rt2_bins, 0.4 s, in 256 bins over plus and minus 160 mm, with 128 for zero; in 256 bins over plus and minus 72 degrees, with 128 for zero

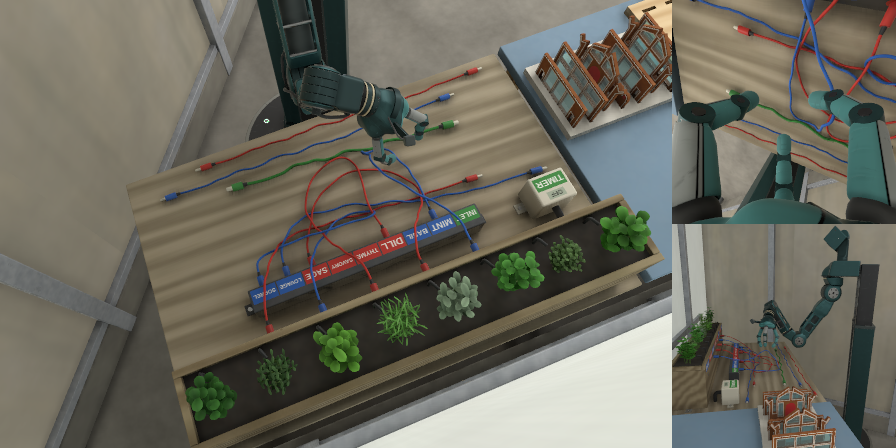R 398 254 160, -5 34 -94, 12 -93 -34, 62, tips 0 -39 153, 34 20 153, -34 19 152. Base. Camera 938 197 1057, -36 -6 -93, -6 100 -4

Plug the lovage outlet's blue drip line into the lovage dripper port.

0 115 181 127 137 128 126 193 128 140 128 118 122 128 137 123 128 128 128 128
